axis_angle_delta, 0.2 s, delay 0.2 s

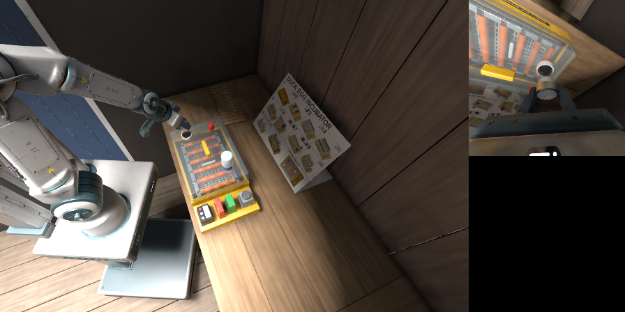R 280 336 226, 28 41 -87, -82 57 0, 42. Base. Camera 502 -238 881, -2 55 -83, 100 5 0

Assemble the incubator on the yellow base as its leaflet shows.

position: 0.2 -0.1 -2.3; gripper: 3.4
base: 0.0 0.0 0.0
